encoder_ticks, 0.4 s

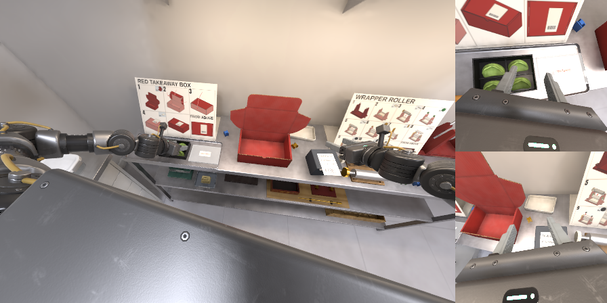R joints 48 61 -63 114 -27 -27 -99, 592 -282 227, 71 40 -58, 49 -87 0, 63. L joints 37 70 -78 117 -13 -40 -92, 477 379 89, 63 -11 -77, -16 -99 0, 56. Torso joints 905. Base. Head 17 57. Camera 117 21 727, 52 16 -84, 30 -96 0
2599,2744,1326,3344,1740,1742,927,63,2473,2839,1162,3375,1899,1587,1003,56,905,0,0,2048,2243,2697

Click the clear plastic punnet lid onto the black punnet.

2599,2744,1326,3343,1740,1742,927,63,2492,2844,1161,3319,1882,1780,848,56,905,0,0,2048,2244,2696
